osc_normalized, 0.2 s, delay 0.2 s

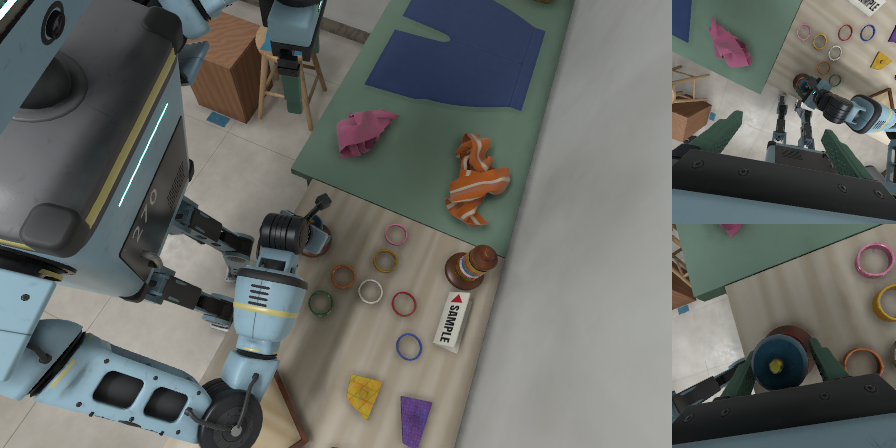R 352 69 862, 14 42 -90, 94 -35 -1, 68. L 330 156 1258, 0 0 -100, 0 -100 0, 110. Base. Camera 434 -230 1641, -4 39 -92, 98 18 4

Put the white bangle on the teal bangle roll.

[-0.033, -0.085, 0.017, 0.000, 0.000, 0.000, -0.36, 0.000, 0.000, 0.000, 0.000, 0.000, 0.000, -1.00, 0.000, 0.000, 0.000]
